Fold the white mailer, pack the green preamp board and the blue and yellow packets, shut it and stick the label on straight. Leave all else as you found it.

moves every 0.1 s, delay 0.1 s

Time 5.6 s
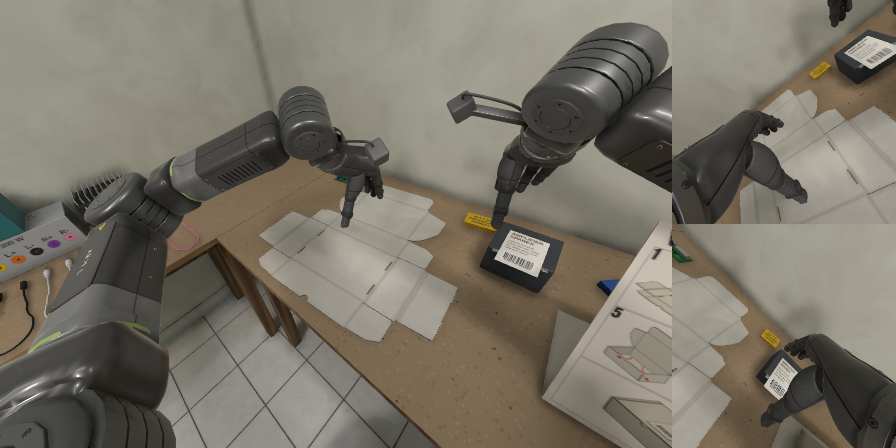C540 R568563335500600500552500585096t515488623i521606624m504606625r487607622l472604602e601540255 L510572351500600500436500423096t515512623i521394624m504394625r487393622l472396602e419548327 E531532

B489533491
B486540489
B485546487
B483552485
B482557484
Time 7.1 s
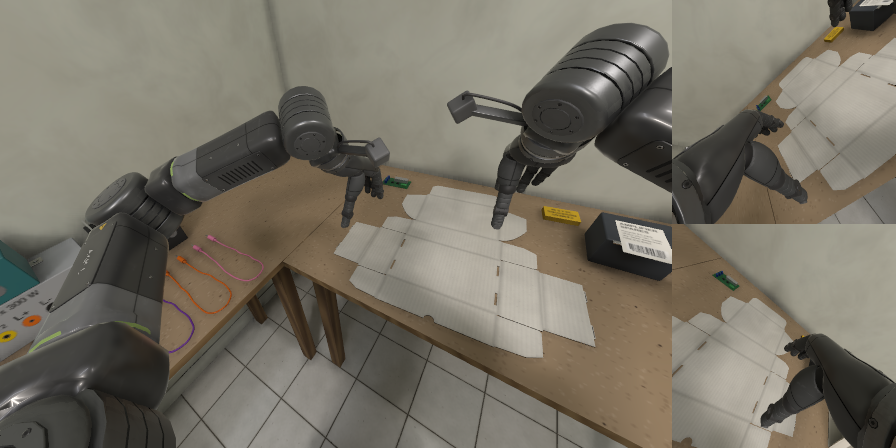C540 R569563335500600500552500586096t515488623i521606624m504606625r487607622l472604602e603541255 L511572351501600500436500423096t515512623i521394624m504394625r487393622l472396602e421548327 E532532

B489533491
B491526493
B494518495
B497508497
hold
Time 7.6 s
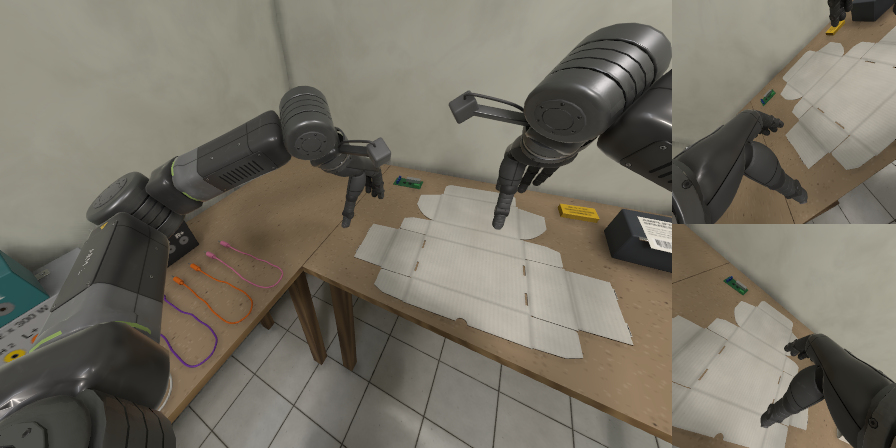C540 R569563335500600500552500586096t515488623i521606624m504606625r487607622l472604602e603541255 L511572351501600500436500423096t515512623i521394624m504394625r487393622l472396602e421548327 E532532

hold
hold
hold
hold
hold
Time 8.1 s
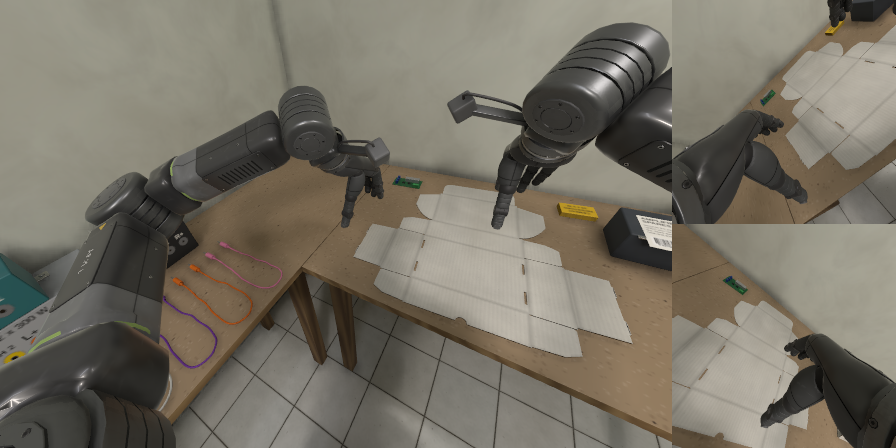C540 R568563335500600500552500586096t515488623i521606624m504606625r487607622l472604602e602540255 L510572351500600500436500423096t515512623i521394624m504394625r487393622l472396602e419548327 E531532

hold
hold
hold
hold
hold
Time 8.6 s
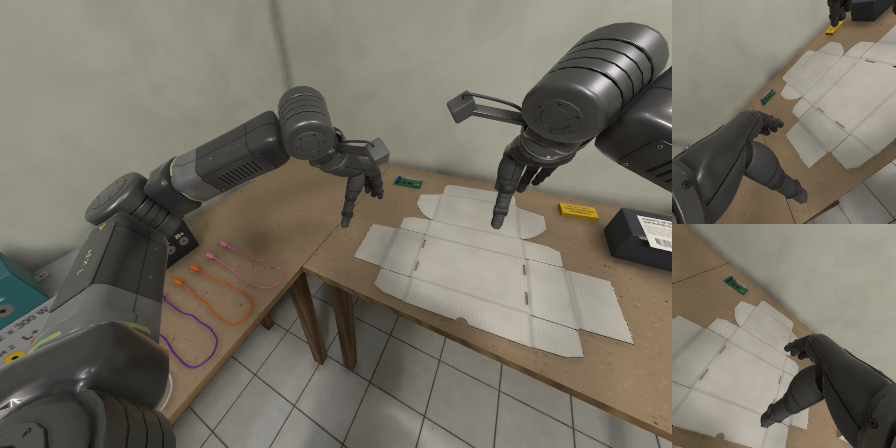C540 R568563335500600500552500586096t515488623i521606624m504606625r487607622l472604602e602540255 L510572351500600500436500423096t515512623i521394624m504394625r487393622l472396602e420548327 E531532

E490501
E465505
E432510
E402515
E384517
E384517
